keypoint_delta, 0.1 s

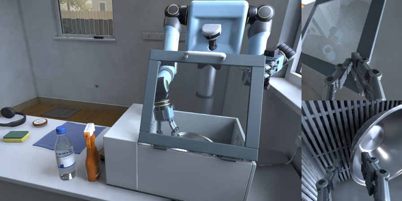R 85 432 660, 21 93 -31, 89 -32 -33, 38. L 315 127 576, -75 20 -64, 65 0 -76, 0. Camera 558, 1 36 93, 100 -2 0

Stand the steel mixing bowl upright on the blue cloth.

R501505499501500500501500500 L500500500
